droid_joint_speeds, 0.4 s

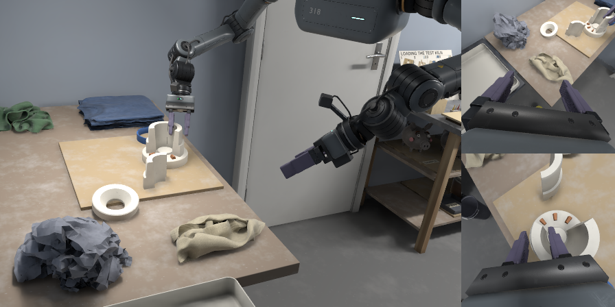R joints -39 36 24 109 -57 -17 -153, 296 -404 120, 44 32 -84, 58 -82 -1, 41. L joints 73 48 -89 84 -40 21 -137, 592 154 298, 19 -71 -67, -98 -13 -14, 94. Torso joints 677. Base. Camera 1453 513 735, -77 -47 -42, -55 83 9

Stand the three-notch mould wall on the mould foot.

[-0.27, 0.05, 0.36, 0.28, -0.18, 0.12, 0.22, 0.56, 0.00, 0.00, 0.00, 0.00, 0.00, 0.00, 0.00, 0.00, -0.001, 0.000, 0.000, 0.000]
